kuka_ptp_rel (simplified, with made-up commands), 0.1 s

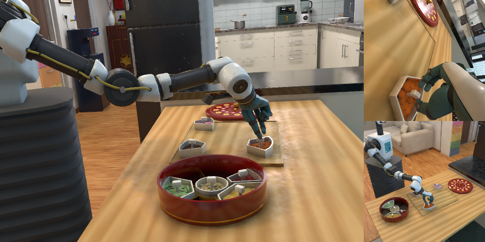R joints 53 3 48 25 -64 -68, 705 -214 840, 28 -20 -94, 58 82 0, 24, tips 15 27 124, 24 66 125, 6 66 125, -10 40 66, -22 39 60. Torso joints 339. Base. Camera 182 -1172 1215, 26 92 -28, 95 -30 -8

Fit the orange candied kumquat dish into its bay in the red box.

PTP_REL {A1 -0.08, A2 0.00, A3 -0.54, A4 0.15, A5 0.56, A6 -0.31}
GRIP(16.4)
